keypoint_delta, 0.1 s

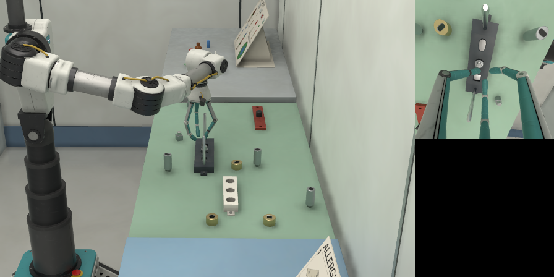R -32 1028 2109, 0 100 0, -94 0 35, 25, tips 0 -19 199, 16 10 200, -16 10 199. Base. Camera 1109, 0 44 90, 100 0 0

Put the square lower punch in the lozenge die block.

R460485529514500507486500493t500494500i506503500m495503500 B500500500
